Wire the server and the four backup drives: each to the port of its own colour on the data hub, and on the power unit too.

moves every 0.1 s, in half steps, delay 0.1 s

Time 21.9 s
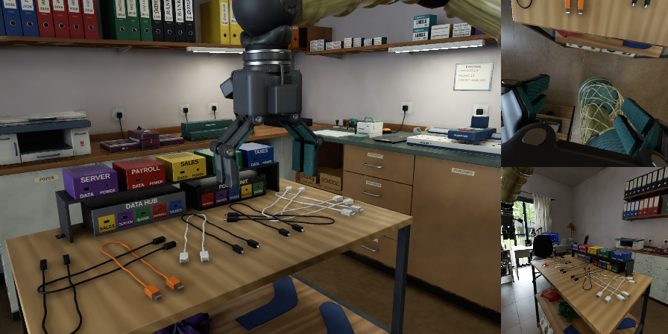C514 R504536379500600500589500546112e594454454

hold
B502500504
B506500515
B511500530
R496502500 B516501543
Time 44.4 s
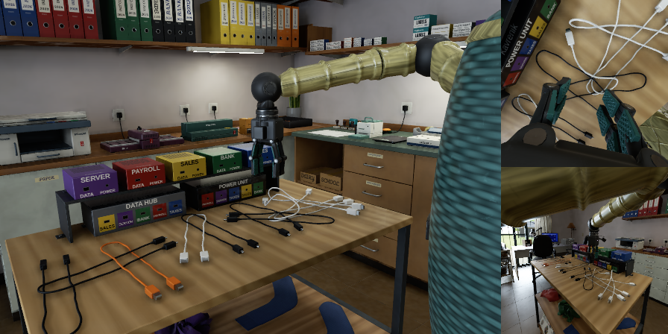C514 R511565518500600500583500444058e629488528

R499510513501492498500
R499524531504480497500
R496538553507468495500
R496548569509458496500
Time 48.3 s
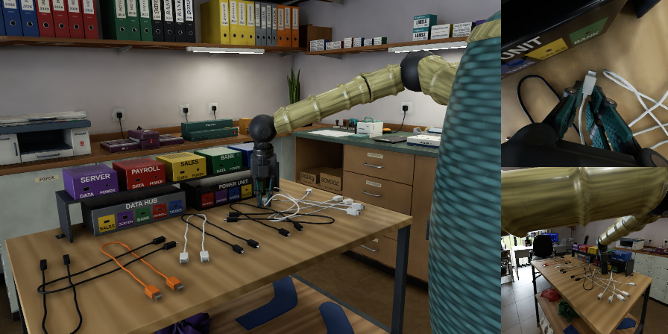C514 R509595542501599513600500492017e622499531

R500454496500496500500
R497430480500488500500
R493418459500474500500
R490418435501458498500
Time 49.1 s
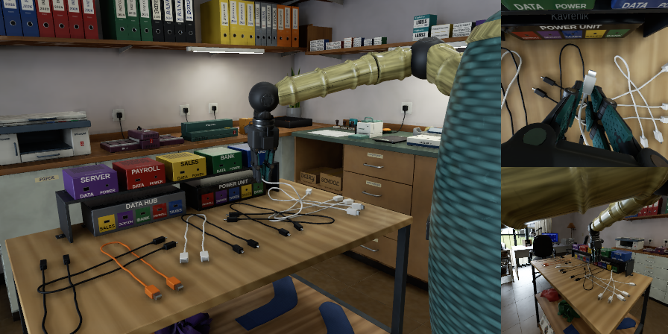C514 R506569524495599513594500534017e627490529

R449466403498458499500
R434490406500468500500
R427506409500478500500
R423514413499482502500
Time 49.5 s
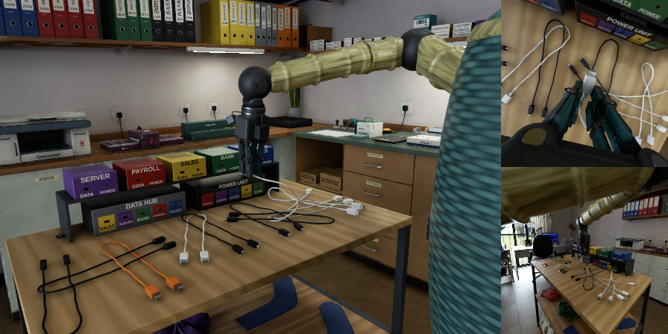C514 R496562503492599511578499562017e615483527

R420516414499484502500
R420516414499486502500e398492477
R419520420499488502500e399500476
R416530446e404510476
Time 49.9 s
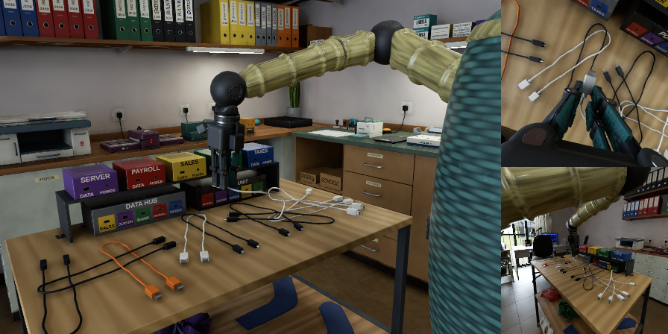C514 R479565484491599510570499571017e592479523

R418542479499502502500
R439550532501512503500
R459550578501520503500
R472548595501522503500
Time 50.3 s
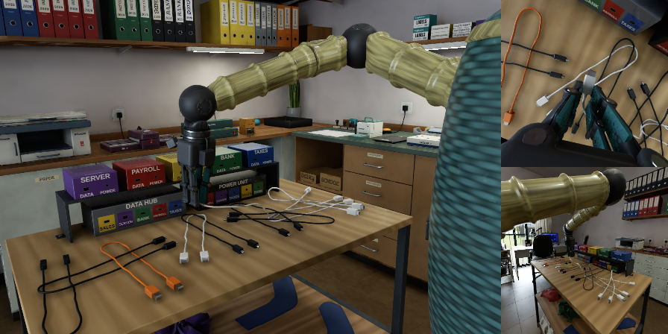C514 R462573480491599510571499571017e574483518

R476546592502522501500
R473542577502516501500
R472536562502508501500
R475530548502504501500
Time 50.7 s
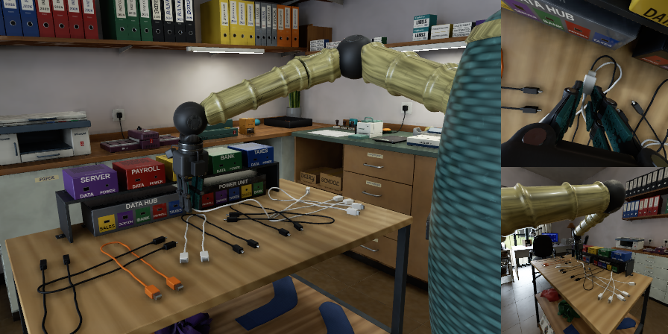C514 R456583498492599511580500560017e572489520

R480522537
R488512521
hold
hold
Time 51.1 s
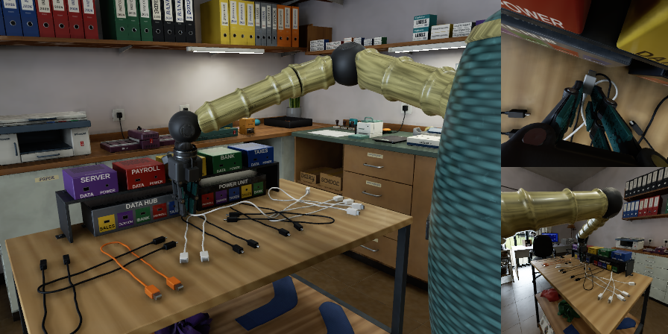C514 R451588506492599511581500559017e569493519

hold
R500500500
hold
hold
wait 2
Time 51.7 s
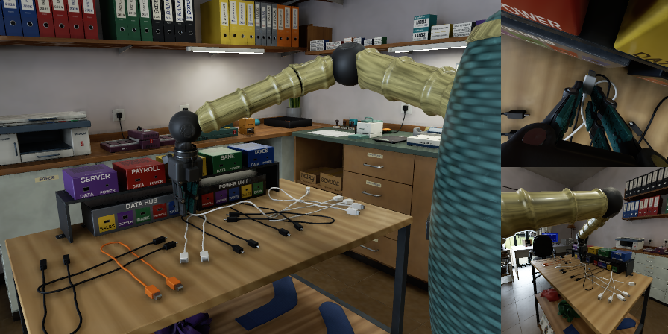C514 R452588507492599512581500559017e569493519

R494498506
R489498512
R488498514
R489498512
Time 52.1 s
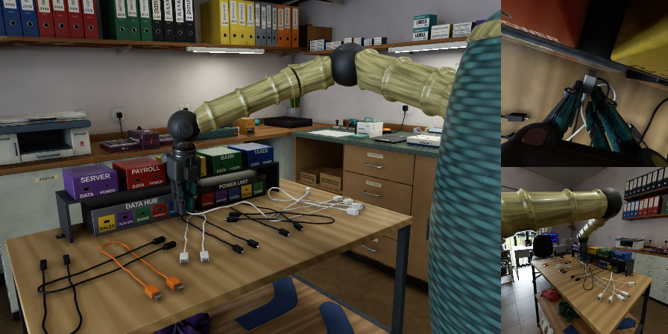C514 R450588508492599512581500559017e568494519

R491500509
R493500508
R494500506499500502500
hold
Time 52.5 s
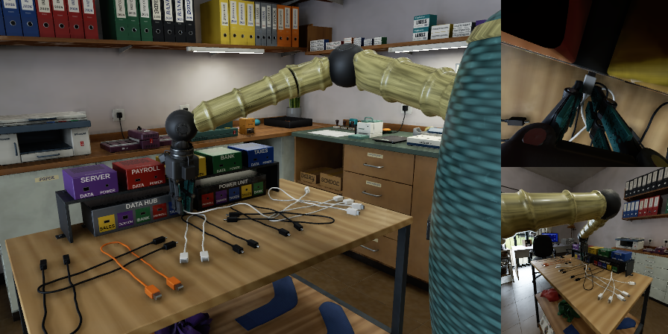C514 R449588510492599511581500559017e567494519

R496500507502500501500
hold
hold
hold
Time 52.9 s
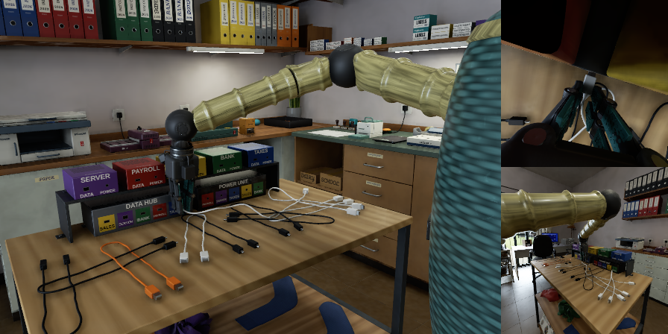C514 R449588510492599510581500559017e567495519

R492500509
R489500515
R488500516
R487502520
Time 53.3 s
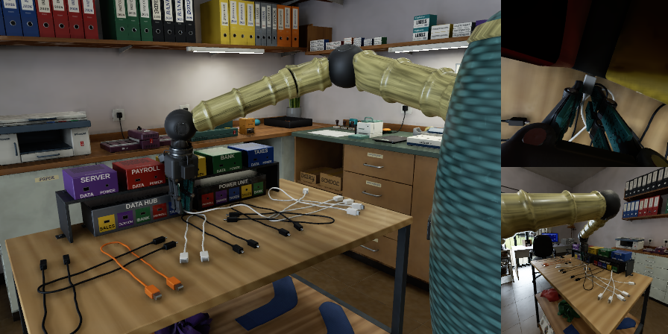C514 R448588510493599510581500559017e566495519

hold
hold
R496502507
R499502502503500504515
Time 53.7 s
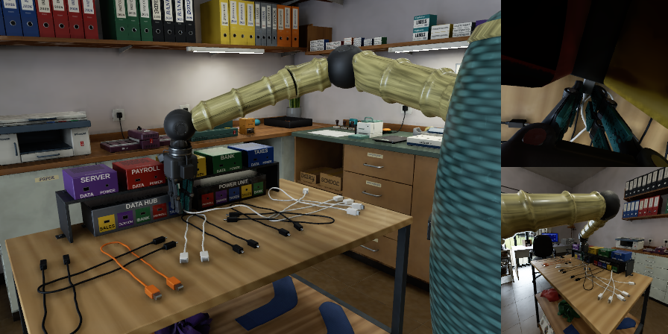C514 R448588511493599510581500558017e566495518

hold
R501500498
hold
R502494497
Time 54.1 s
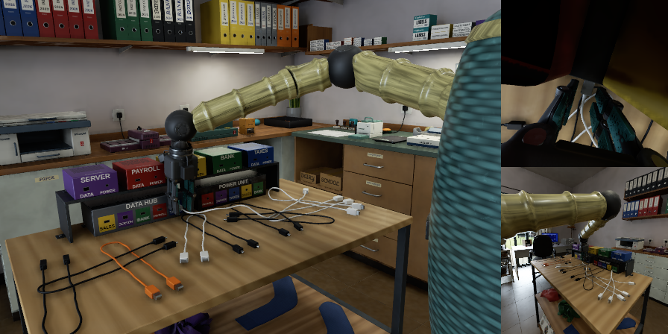C514 R448588512492599511581501558032e566495519

R508478491
R518460480
R537444466499500497500
R557436459497500496526
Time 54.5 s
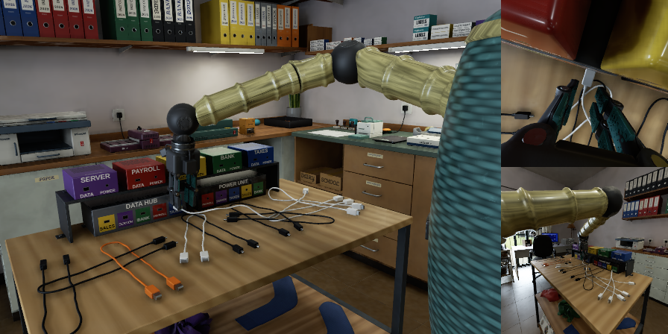C514 R451582508492599511581500558032e569492519

R579442457494500494500
R595450457492500493500
R602454456492500493500e587484521
R602456456492500493500
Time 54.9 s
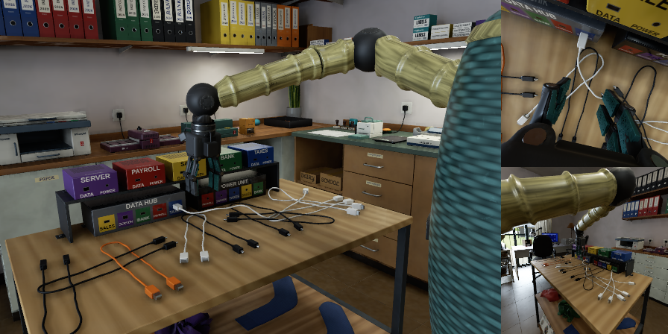C514 R466571500494600508581500558058e583484522

R601456455491500492500
R595458457491500492500
R576468467492500493500
R551478478
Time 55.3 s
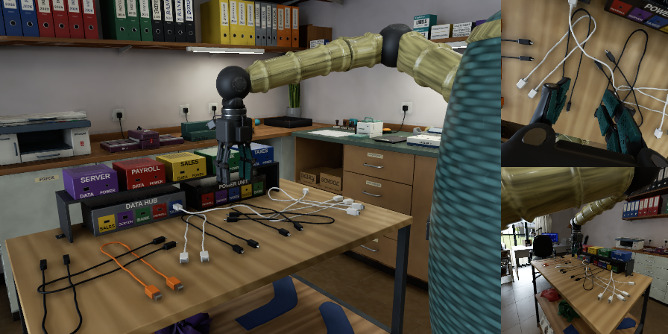C514 R490561490498600502581500559058e602481525

R525490489
R507496495
hold
hold
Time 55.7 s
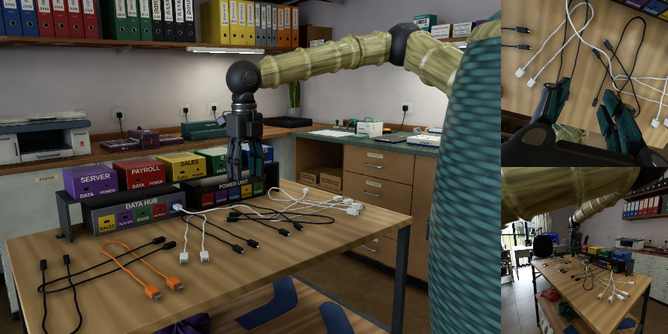C514 R495559488499600501581500558058e607481526

R500500500498500499500
R498500499
R496502500502500501500
R490506501504498505500
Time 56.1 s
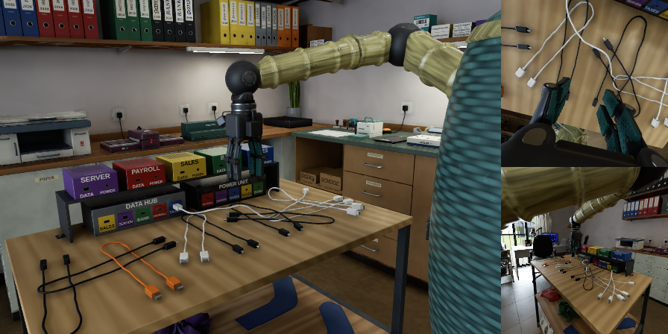C514 R495559488500600500581500558058e607481526

R483508502507496508500
R478510502509496509500
R474510501509494512500e490488494
R469512503512492516500e491482492
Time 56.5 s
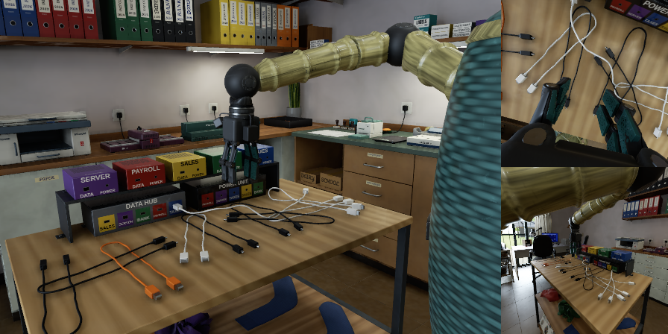C514 R491561488494600505579502561058e606481525

R465510501514490517500e488486493
R462512499514488519500e485490494
R455512498515486522500e485488494
R453510494517484523500e482486492
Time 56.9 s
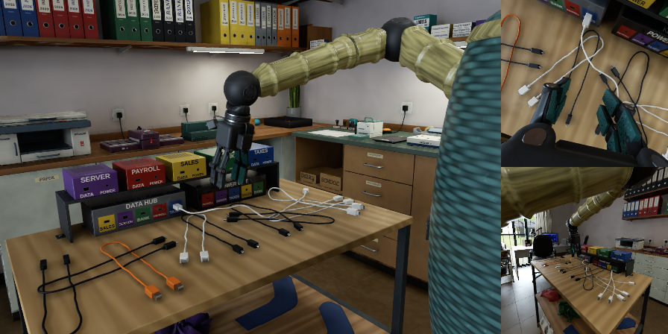C514 R484563489482597513575505566058e603478524

R450508488516480525500e481484489
R448508482515476527500e482480488
R449504476517472528500e481482489
R451504465515468527500e479482488
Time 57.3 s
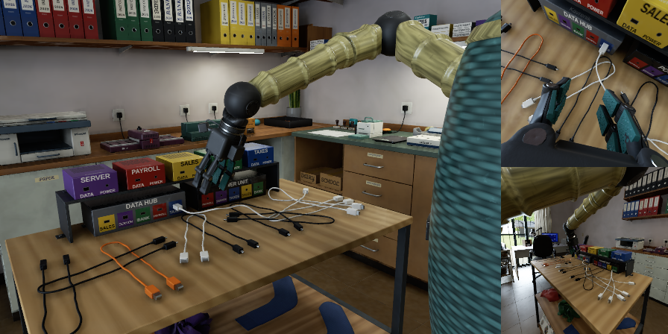C514 R471566486459589521560509579058e598474521

R454504456513464526500e480480487
R458502452513460526500e481478485
R464496450515456527500e485476485
R469492453516454525500e491478488
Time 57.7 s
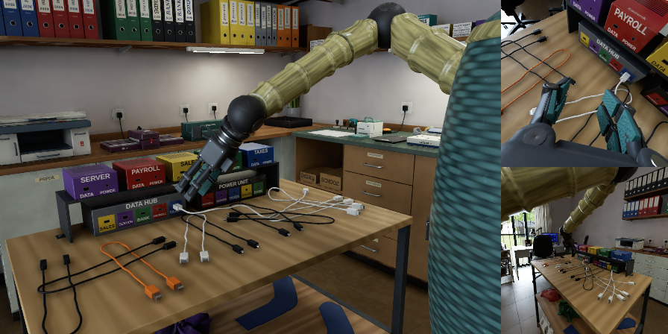C514 R461566477438577515533508594058e593469518

R475486463518452521500e499480490
R483482472521450521500e506476490
R492480477522448519500e513474489
R500482479522448517500e516474488
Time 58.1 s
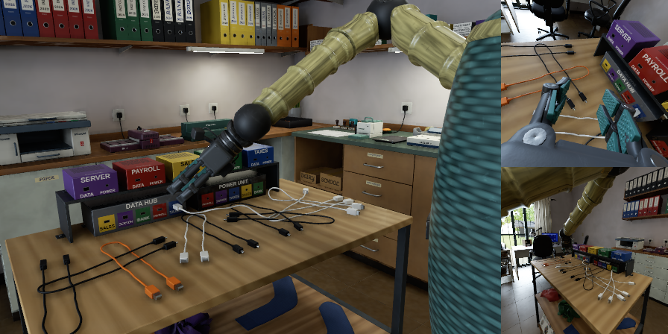C514 R456563469424565500496496600058e592464515

R511490481524448514500e516476488
R521496479526446510500e516476488
R531504481527446506500
R543512485527446501500
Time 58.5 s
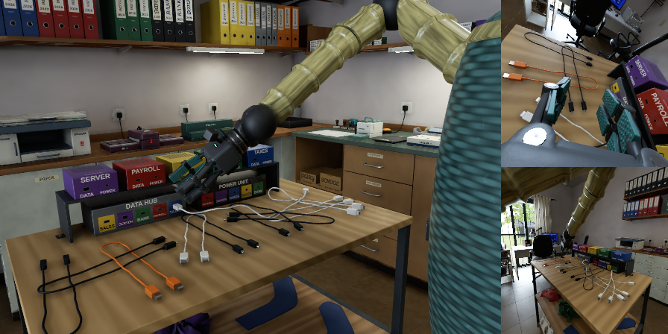C514 R459561465422560480458475587058e595458513

R551516492529448498500
R558522495528448495500e513472484
R565528502527450492500e514476487
R571534512527452488500e512476486
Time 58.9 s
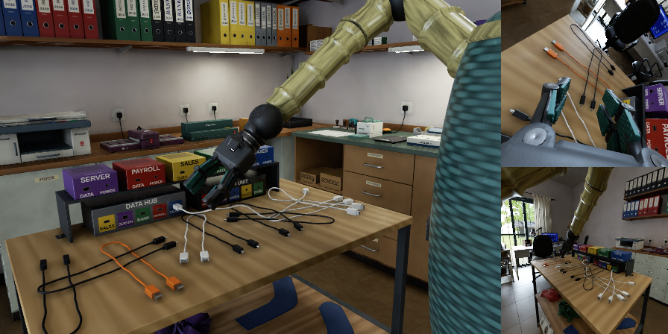C514 R471566463435567464428460557058e599453510

R576534520527454485500e512476486
R577532527528456483500e512476484
R577530534528460483500e510476483
R579530539527462481500e509476484
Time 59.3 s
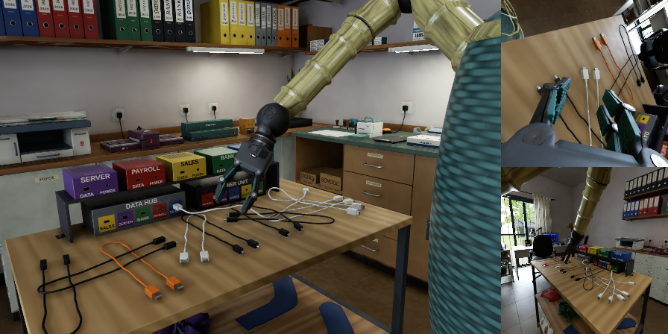C514 R489574469456581461410461520058e603448508

R577526543525466480500e508478486
R572522547523470479500e508480486
R568516550522472480500e506482485
R564514550521474482500e505482487
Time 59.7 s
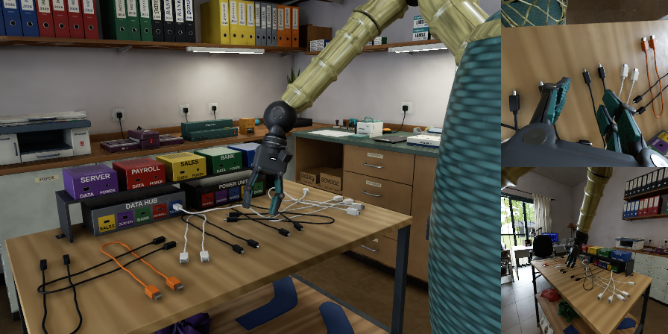C514 R506579479477592469404473490058e606444505

R559510547520478481500e502484488
R553506544517480482500e502486488
R547504540516484484500e501488489
R540502536514486487500e500488491
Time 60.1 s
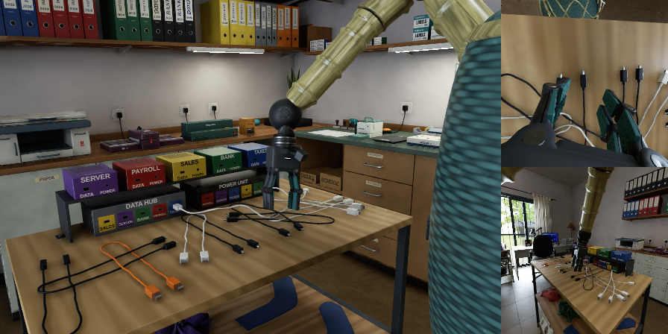C514 R519581489494598479405488471058e608442503

R532500529511490488500e500490491
R524498523509492491500e499492493
R516498516507494495500e500494496
R510498510505496496500e497496496
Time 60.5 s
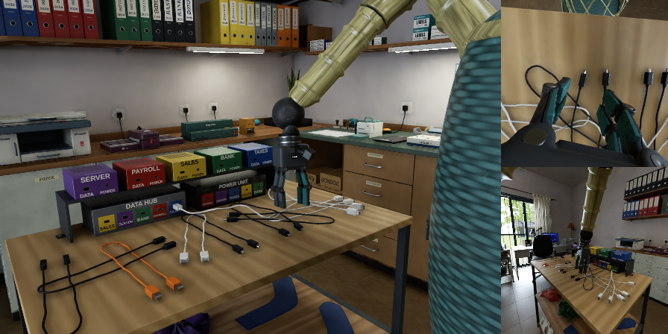C514 R526581496503599487407498463058e610440502

R504500505
hold
hold
hold
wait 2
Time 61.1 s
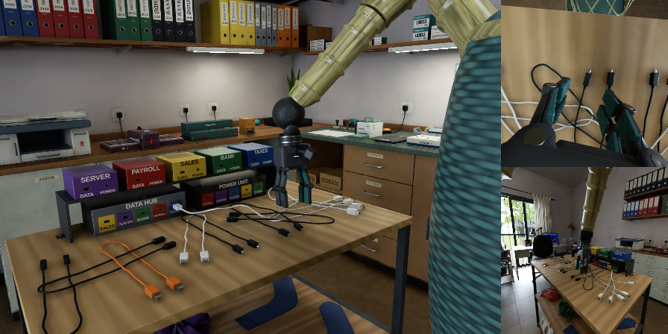C514 R527581497504599488407500462058e610439501

hold
R501516498500500500469
R500532496
R500540496503498499500
R499538497
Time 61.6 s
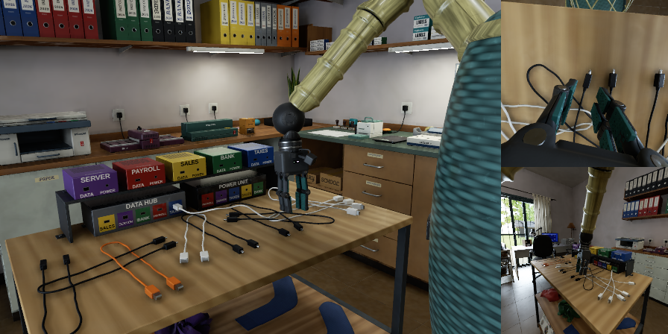C514 R527586496505599489407500462027e607441502

R500532496
R501526498
R500524500
R498522499
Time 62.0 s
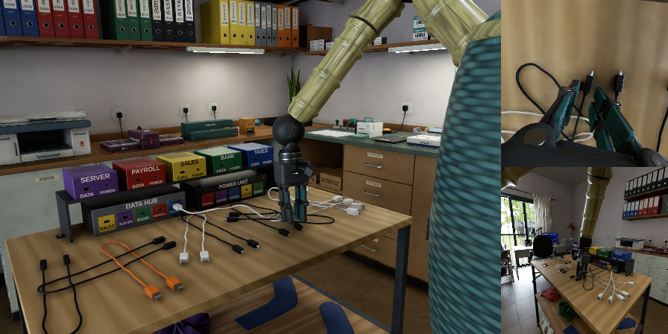C514 R527593496505599490408500462027e601443503

R498512499
hold
R500506500499500502473
hold
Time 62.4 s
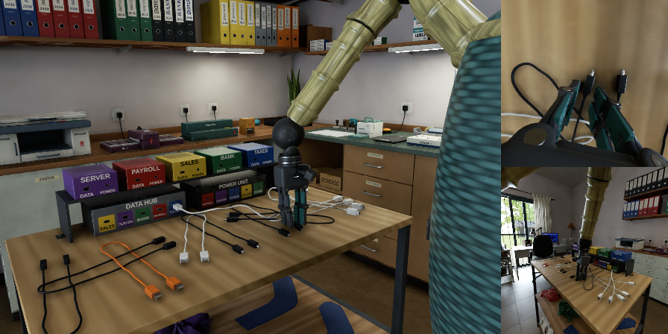C514 R527595496505599490408501462027e599444503

hold
hold
hold
hold
hold
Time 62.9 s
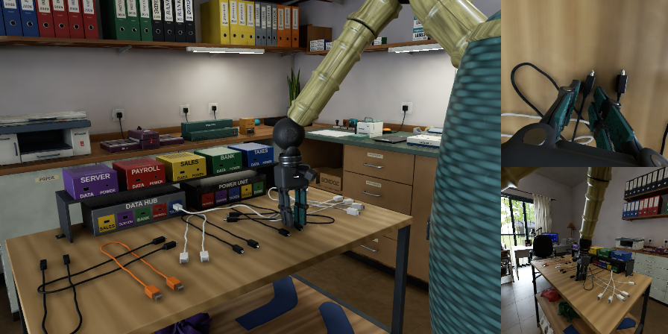C514 R527595496505599490408501462022e599444503

hold
hold
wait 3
R497482496
R497458498
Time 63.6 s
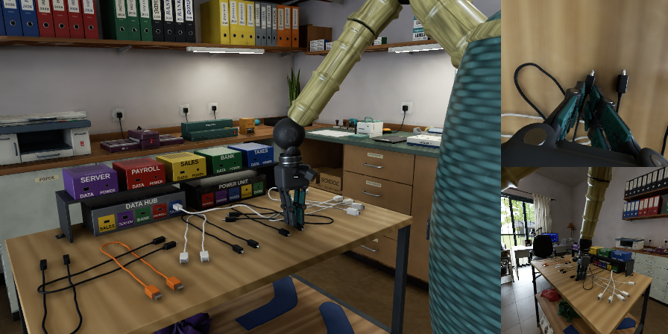C514 R527595496505599490408500462012e599444504

R497434505498512499500
R494422510498528499500
R488430521498548499500
R483446530499564497500
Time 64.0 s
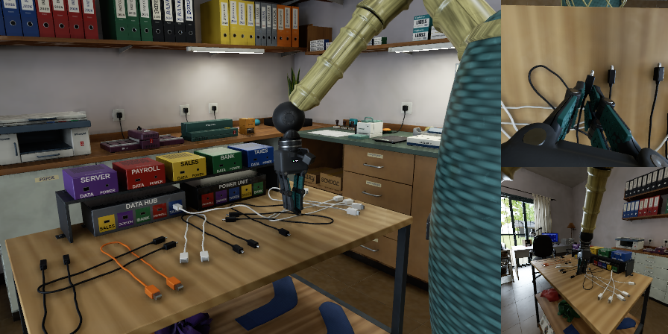C514 R526582497503599489404499471012e608438500

R481462533499572497500
R482470536500574500500
R483476534500574500500
R483480534500574500500
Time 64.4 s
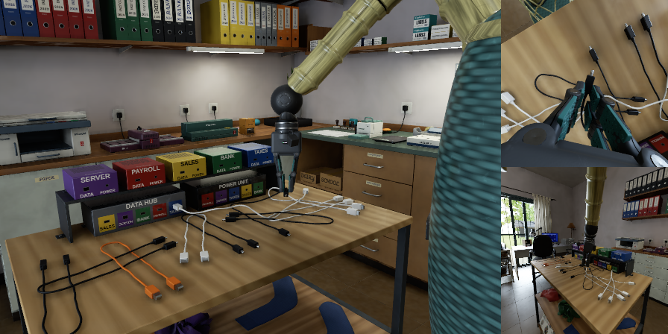C514 R523573505497599487403500524012e608431494

R480484535500574500500
R483486534502572501500
R483490534502572501500
R483494534499574502500
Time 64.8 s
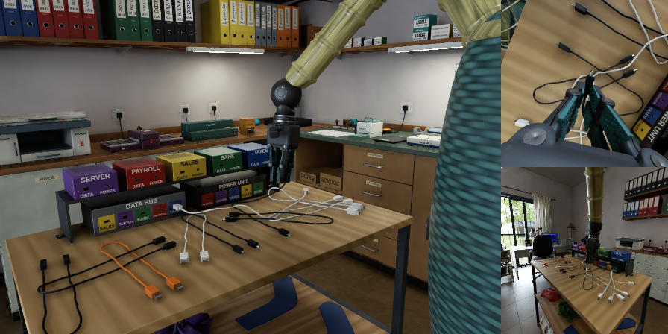C514 R519569512490599490431500573012e602425486

R483500534499574502500
R484502537502574501500
R483506534502574501500
R484510532502574501500
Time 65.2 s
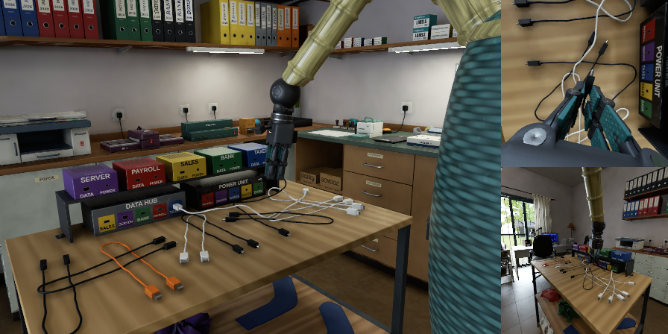C514 R515568521485599497482500598012e591422478

R485514535502574501500
R482518536502572501500
R482522536502572501500
R482524540502572501500
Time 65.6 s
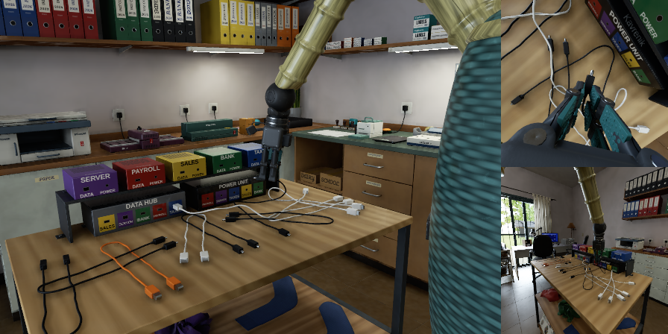C514 R512572528485599506538500593012e575422471

R481532542502564501500
R478540543502552501500
R480544539502534501500
R483544534502516501500
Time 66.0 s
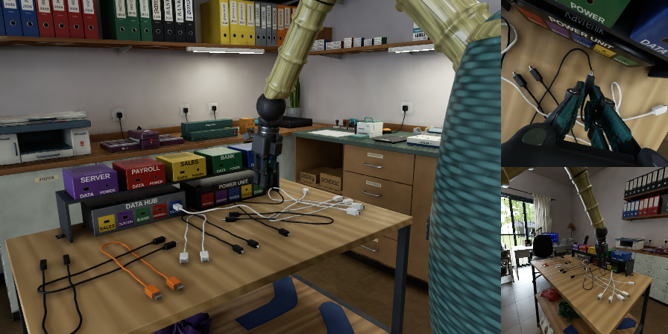C514 R507579538489599513577500564012e557430467

R486538529
R489532524
R493518512
hold
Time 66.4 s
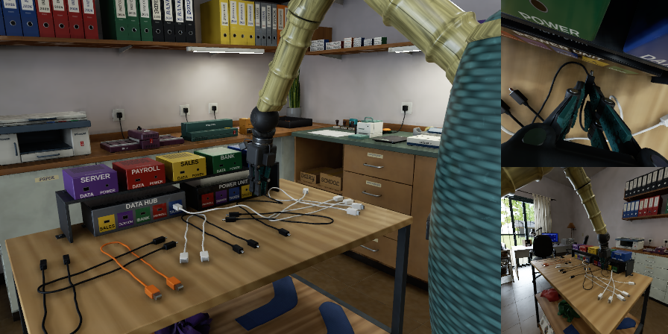C514 R504588545490599514581500558012e551438472

hold
hold
hold
hold
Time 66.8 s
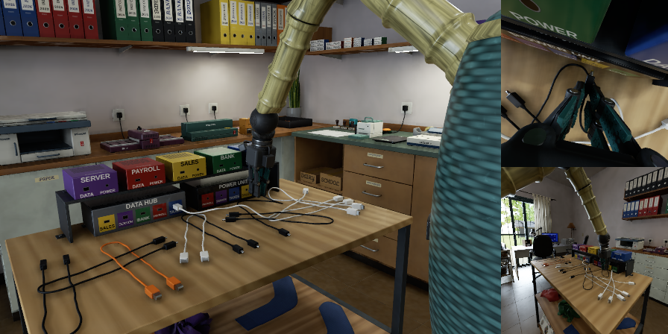C514 R504588545490598514581500559012e550438472

hold
hold
hold
R495498504498500499500
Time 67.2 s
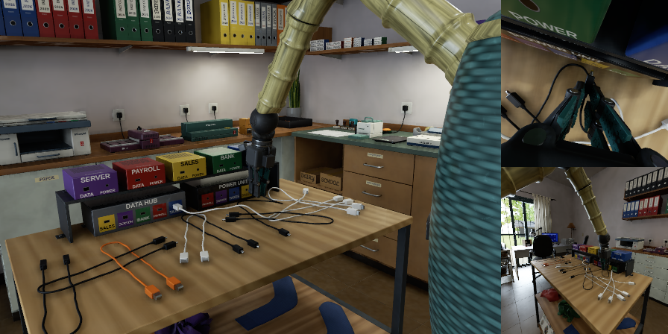C514 R504588545490598514581500559012e550438472

R491498509
R490498510
R492498509
R495498509
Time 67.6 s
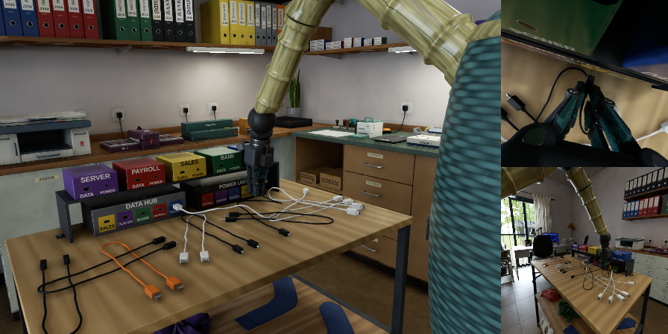C514 R502588547490599513581500559012e550439473

R493500508
hold
R495500504
hold
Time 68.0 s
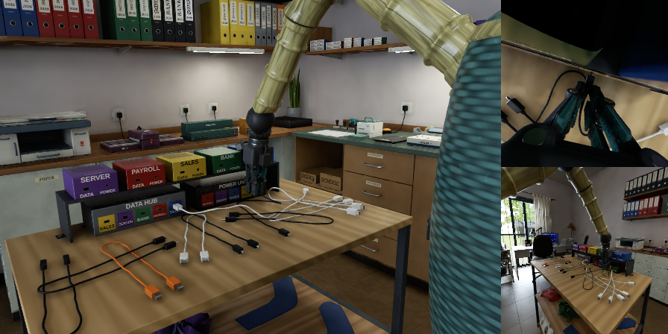C514 R501588548490599513581500559012e549440473

hold
R492500509
R490500513
R488500516
R485500519
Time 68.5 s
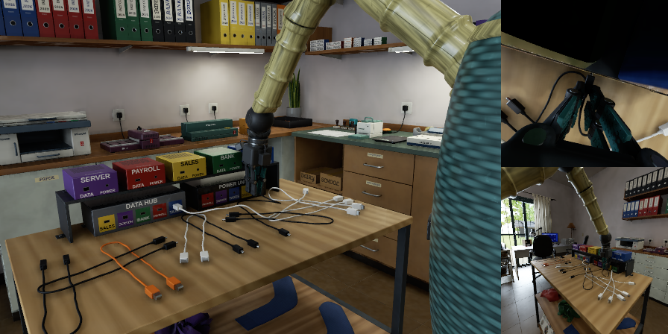C514 R501588548491599512581500559012e549441474

hold
hold
R495500509
R499500502503500502520
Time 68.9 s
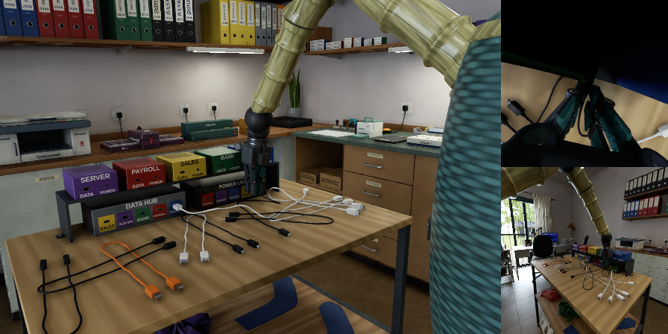C514 R500588549491599512581500559012e548442474

hold
hold
hold
R502496497
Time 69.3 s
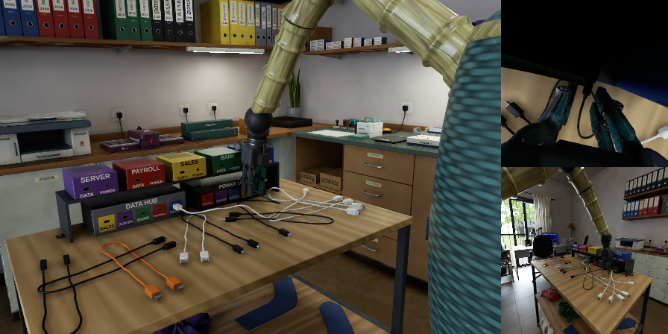C514 R500588549490599513581500559032e549441474

R507482488
R512464479500496500500
R506454460497480498500
R498458442496464495526
